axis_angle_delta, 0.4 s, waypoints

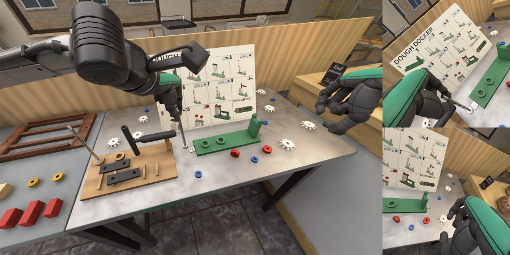R 460 -217 214, 3 18 -98, 99 -17 -1, 15, tips 17 25 106, 17 68 108, 6 44 74, -10 40 66, -21 40 59. L 488 95 192, 8 -10 -99, -99 7 -9, 0, tips 16 -37 124, 16 -56 126, 7 -45 63, -10 -43 56, -22 -42 51. Base. Head 8 28. Camera 211 13 412, 71 12 -69, 13 -99 -4

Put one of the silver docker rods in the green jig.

right position: 0.0 0.0 0.0; rotation: -0.89 0.19 0.42 0.1; gripper: 1.6; thumb: 0.0 -0.1 0.0; index: 0.0 0.0 0.0; middle: 0.0 0.0 0.0; ring: 0.0 0.0 0.0; little: 0.0 0.0 0.0
left position: 2.0 -3.0 0.0; rotation: 0.81 0.47 0.34 1.9; thumb: 0.1 -0.8 -0.2; index: 0.2 0.9 -0.3; middle: 0.0 0.0 0.0; ring: 0.0 0.1 0.0; little: 0.0 0.0 0.0
